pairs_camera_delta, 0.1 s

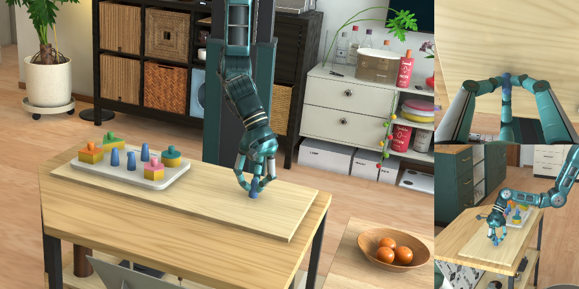R 95 102 1367, -7 92 38, -72 -31 63, 13, tips 0 -15 152, 14 8 152, -12 7 151. Base. Camera 647, 7 -92 -38

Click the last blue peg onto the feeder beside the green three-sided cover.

position x=+0 y=+0 z=+0 grip=-13 thumb thumb_x=+0 thumb_y=+22 thumb_z=-13 index index_x=-29 index_y=-16 index_z=-21 middle middle_x=+25 middle_y=-14 middle_z=-20 | base forward=+0 left=+0 turn_left=+0.0
